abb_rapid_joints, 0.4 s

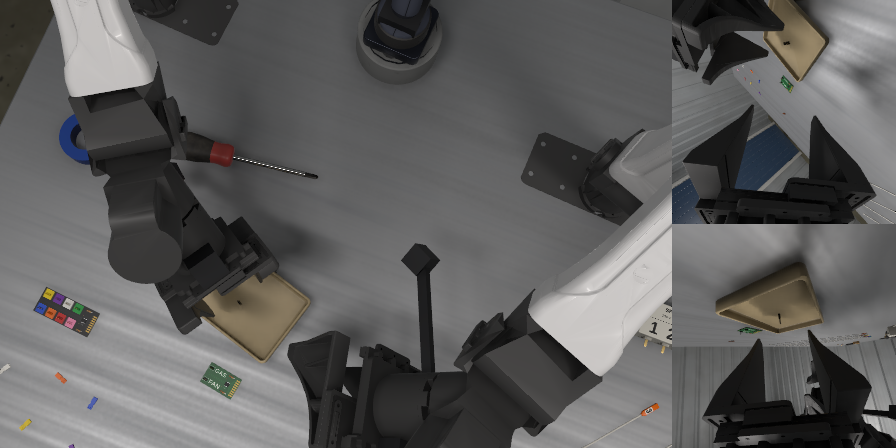R joints 36 3 129 6 73 -19, 355 -44 46, 35 62 -70, -88 48 -2, 60. L joints 18 2 120 19 58 38, 381 80 111, 36 -66 -66, 0 70 -71, 75. Camera 372 82 815, -17 -7 -98, -42 91 1
T_ROB_R: MoveAbsJ [35.6,2.7,128.8,5.6,72.7,-19.1], vmax, fine, tool0;
T_ROB_R: g_MoveTo 59.6;
T_ROB_L: MoveAbsJ [17.7,2.0,119.6,18.8,58.4,37.9], vmax, fine, tool0;
T_ROB_L: g_MoveTo 74.9;

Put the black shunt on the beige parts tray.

T_ROB_R: MoveAbsJ [31.8,-11.1,126.0,19.3,70.4,-21.4], vmax, fine, tool0;
T_ROB_R: g_MoveTo 75.0;
